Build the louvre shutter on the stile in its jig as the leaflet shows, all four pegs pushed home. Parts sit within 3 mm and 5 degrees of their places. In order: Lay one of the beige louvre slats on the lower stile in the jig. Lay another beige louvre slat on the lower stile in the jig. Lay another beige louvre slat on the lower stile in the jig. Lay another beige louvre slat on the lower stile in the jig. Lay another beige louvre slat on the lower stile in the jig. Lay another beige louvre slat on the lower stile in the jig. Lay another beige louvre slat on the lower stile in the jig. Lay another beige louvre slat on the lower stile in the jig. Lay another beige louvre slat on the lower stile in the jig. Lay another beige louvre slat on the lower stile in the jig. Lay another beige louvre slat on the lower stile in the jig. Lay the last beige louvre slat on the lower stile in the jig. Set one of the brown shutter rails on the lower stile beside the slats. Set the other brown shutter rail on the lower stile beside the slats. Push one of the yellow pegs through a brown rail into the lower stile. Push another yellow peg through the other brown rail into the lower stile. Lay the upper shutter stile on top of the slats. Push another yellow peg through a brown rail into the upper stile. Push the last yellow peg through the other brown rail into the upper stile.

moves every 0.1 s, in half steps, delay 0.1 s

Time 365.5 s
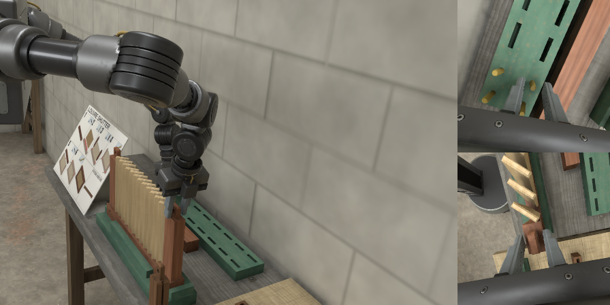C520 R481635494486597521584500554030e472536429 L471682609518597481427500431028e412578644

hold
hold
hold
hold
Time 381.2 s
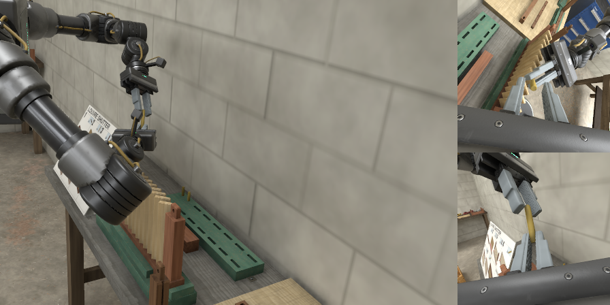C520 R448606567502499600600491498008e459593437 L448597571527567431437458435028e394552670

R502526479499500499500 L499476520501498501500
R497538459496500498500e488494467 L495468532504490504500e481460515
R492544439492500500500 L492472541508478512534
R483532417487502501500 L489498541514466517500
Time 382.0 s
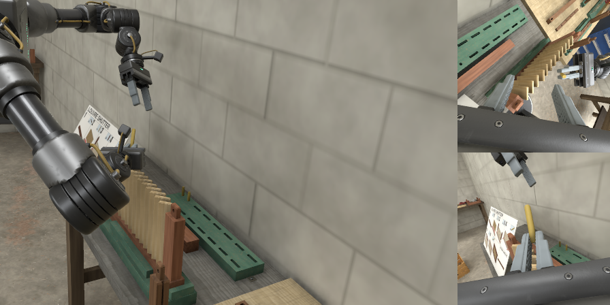C520 R444615545505509599600492496008e451587417 L445597582535578449467459415062e392543672

R502548394478516512500e456450424 L494568522516442532500
R509560398475520515500 L495566521515442533500
R514566401474524516500 L495564518512442533500e562490450
R520574404473530518500 L497566517509442533500e558482448
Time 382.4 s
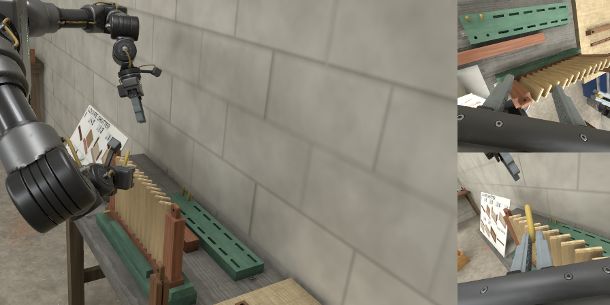C520 R444624523514525596599500486008e442577401 L444610587532590471511466407062e403542665

R523580407471534519500 L498564516508440531500e551490452
R525584410470538520500 L502562514506438530500e545494452
R527590415468542519500 L504564513505438528500e541504456
R529592417468544519500 L509564513503438527500e534516460
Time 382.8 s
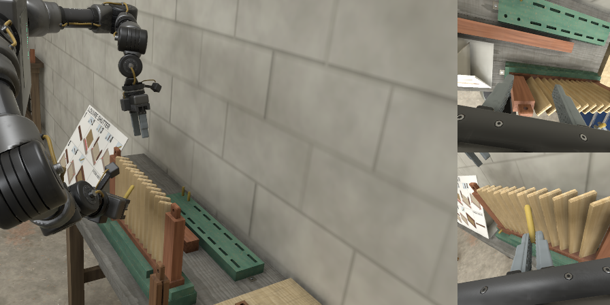C520 R448639505529545584593508464008e435573394 L443623590520597487554478419062e413540655

R529596417467546520500 L511566512502436526500e526532467
R534596422468548519500 L515564510501436521500e519538474
R535598429467548517500 L518566510502434517500
R537596443468546516500 L525566512504434516500
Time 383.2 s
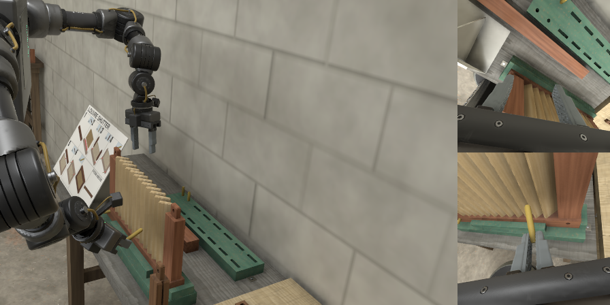C520 R454658488544566561576508436008e433576394 L446636592507600494586491450062e418545648

R535588459471540513500 L529566511507434513500
R530566483481526509500 L535568511508436509500
R523544498490514504500 L538572511513434507500
R513520505 L539574513517436506500
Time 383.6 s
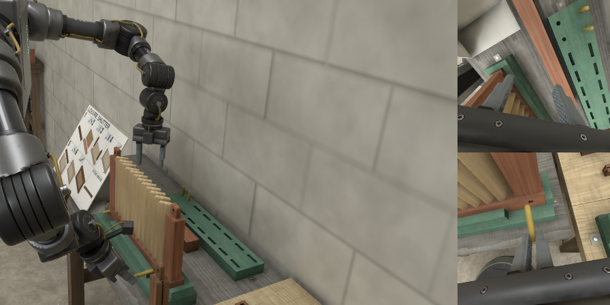C520 R461675479550579536557501418008e436584401 L451649594499600499600501492062e422555641

R504506504 L535578511521438505500
L529586511527440505500
R500500500500500500500 L522590509531446507500
R500500500 L514572506527460505500
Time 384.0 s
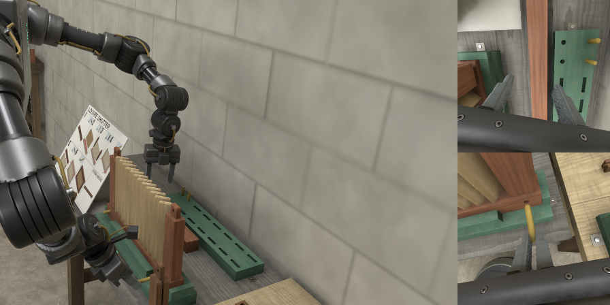C520 R462677480551580533554500416008e437586402 L458665597492599510593504536062e427567627

L504550504518474502500
L500526503510488502500
hold
hold
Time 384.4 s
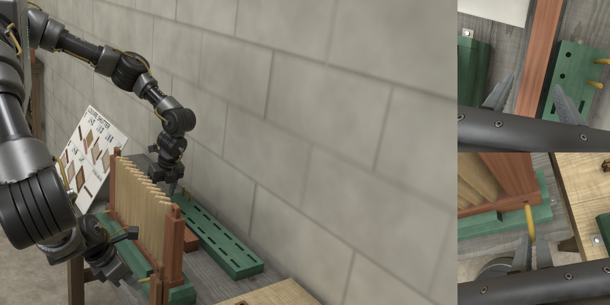C520 R463678480551580533554500416008e437586403 L460676598486597521584500555062e429576611

hold
hold
R505508506
R510516510499500501500
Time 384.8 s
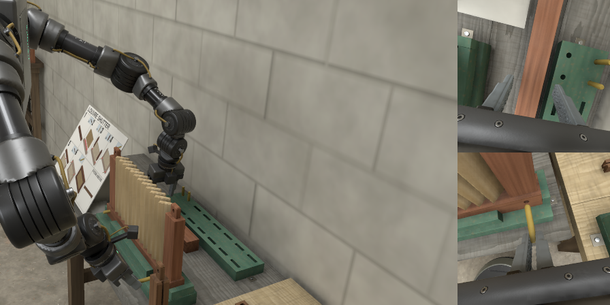C520 R462678480551580533554500416008e437586403 L460676598485597522584500555062e429576610

R514520515
R514520512
R508516509
R505510506
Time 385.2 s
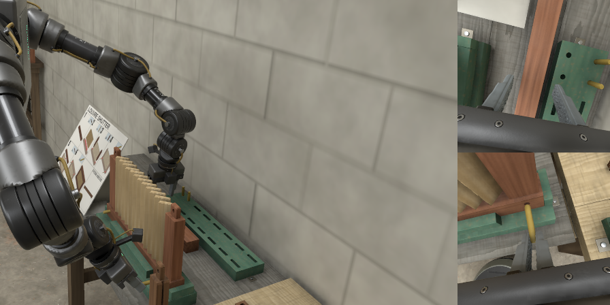C520 R465681482550580532554500416008e438588405 L460676598486597522584500554062e429576610

R504508504
R504508504e511502509
R504508504e510502507
R504504504
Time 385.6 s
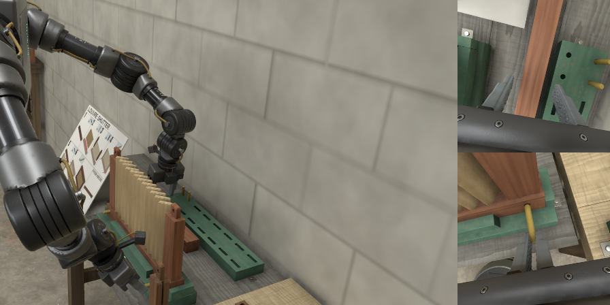C520 R466683483550580532554500416008e439589407 L460676598486597522584500554062e429576610

R504502504
R504500504
R507498504
R508498506
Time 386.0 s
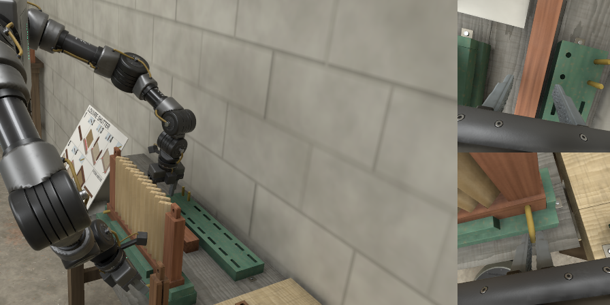C520 R467684484550580532554500416008e440590408 L460676598486597522584500554062e429576610

hold
hold
hold
hold
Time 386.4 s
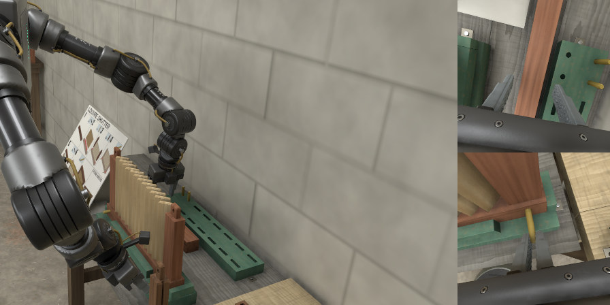C520 R468684485550580532554500416008e441589408 L460676598486597522584500554062e429576610

R507500504
R515500510
R526500516
R529500519
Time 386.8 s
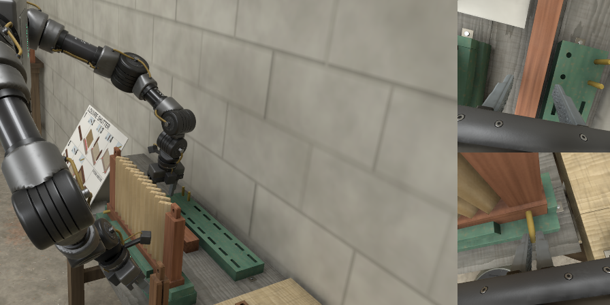C520 R469684485550580532554500416008e442590409 L460676598486597522584500554062e429576610

R526500516
R521500513
R513500507
hold
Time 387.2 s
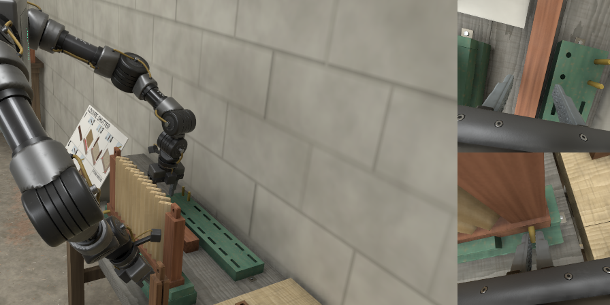C520 R475684489550580532554500416008e444590412 L460676598486597522584500554062e429576610

hold
hold
R503500503500500500516 L501508501500500500489
L501518501
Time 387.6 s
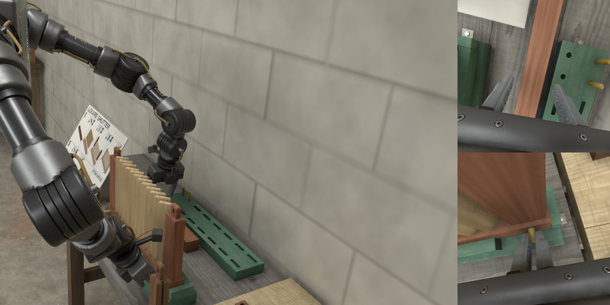C520 R475684489550580532555500416008e444590412 L460676598486597522584500554062e429576610

L500528500
L501532499
L501532499
R497498497 L501526499500500497500
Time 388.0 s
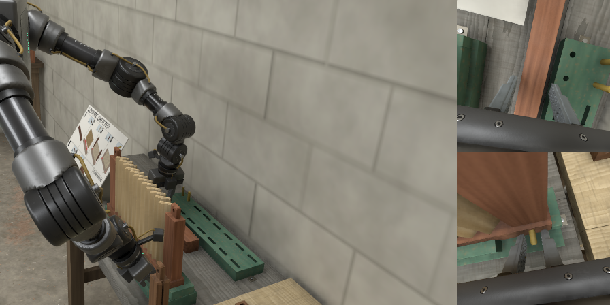C520 R475684489550580532555500416024e445590412 L460682598485597522584501554051e428579607

R485498490 L500520500
R471498481 L500520500
R458492473500498500500 L500524500
R457478469501496501500 L500526500
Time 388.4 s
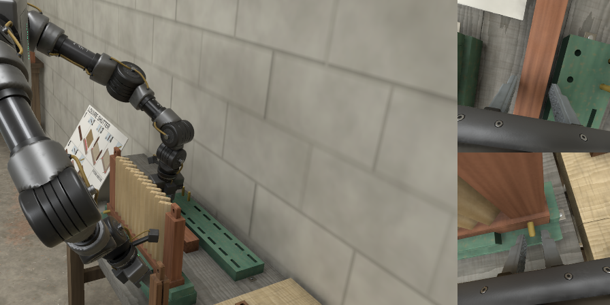C520 R472683487550580532555500416024e443589411 L461686598486597522584500555051e427582604

R471446469504488504500 L499524499
R488416476508480509500 L499520499500500500479
R509394483510472510500 L500512500
R520388489510466513500 L500506503
